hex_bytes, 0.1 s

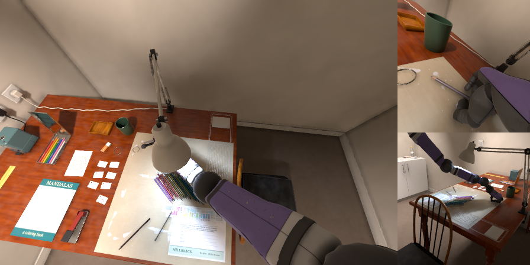R -260 843 386, -20 98 -5, -27 -1 96, 9, tips 17 28 104, 18 67 105, 6 36 87, -9 31 78, -19 32 71. Base. Camera 841, 0 89 46, 100 0 0

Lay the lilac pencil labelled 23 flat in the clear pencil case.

800800800800800800FB2800800800800800800800800800800800800800800800800800800
